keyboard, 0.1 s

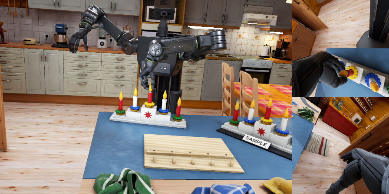R -335 144 1372, 0 100 0, -42 0 -91, 81, tips 13 -10 103, 18 89 104, 3 90 105, -11 90 102, -24 88 86. L 41 294 1257, 29 93 -23, 73 -37 -58, 12, tips 12 -25 104, 20 -51 106, 4 -49 105, -8 -36 47, -19 -35 43. Base. Camera 480, 2 26 96, 100 -7 0

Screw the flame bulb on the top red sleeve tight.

L> d1 e12 x12
